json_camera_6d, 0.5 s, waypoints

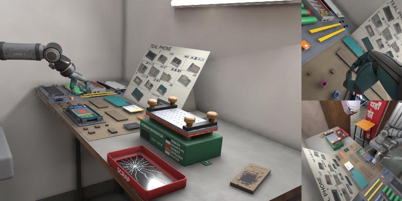R -297 -19 1180, -3 96 28, 85 -12 51, 3, tips 15 27 91, 15 48 92, 6 37 59. Base. Camera 353, 4 -96 -26
{"arm": {"position": [-0.297, -0.019, 1.180], "rotation": [-0.528, -0.250, 0.811, 0.849, -0.122, 0.515], "gripper": 0.003, "thumb": [0.015, 0.027, 0.091], "index": [0.015, 0.048, 0.092], "middle": [0.006, 0.037, 0.059]}, "base": [0.000, 0.000, 0.000]}

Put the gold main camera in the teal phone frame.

{"arm": {"position": [-0.234, 0.009, 1.072], "rotation": [-0.509, -0.247, 0.825, 0.859, -0.201, 0.470], "gripper": 0.000, "thumb": [0.015, 0.031, 0.090], "index": [0.015, 0.045, 0.091], "middle": [0.006, 0.037, 0.059]}, "base": [0.000, 0.000, 0.000]}
